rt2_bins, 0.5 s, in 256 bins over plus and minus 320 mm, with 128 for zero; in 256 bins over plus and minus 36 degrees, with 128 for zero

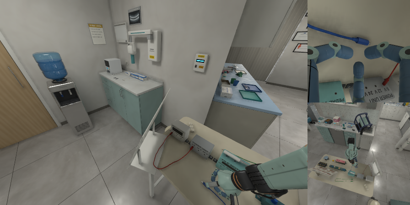R 308 -57 901, 24 30 -92, 69 61 38, 21, tips 0 -18 133, 16 9 133, -16 9 133. Base. Camera 63 217 1521, 85 7 -52, 8 -100 0

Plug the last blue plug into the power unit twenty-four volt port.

0 128 128 127 128 128 129 225 128 131 130 128 128 128 128 128 128 128 128 128
